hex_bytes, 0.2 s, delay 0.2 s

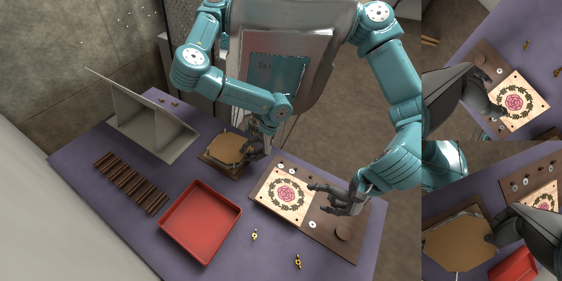R 106 609 447, -75 65 7, 59 72 -37, 6, tips 13 37 124, 21 57 126, 4 59 127. L 291 560 242, -58 68 44, -55 -73 41, 47, tips 16 -4 124, 16 -90 126, 6 -44 74. Base. Camera 656, -3 77 64, 100 3 0

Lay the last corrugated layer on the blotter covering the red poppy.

800800800800800800CCA8047E380080081E800800818800800800800800800800C637FD7C58017FE8617FF800800800800800800
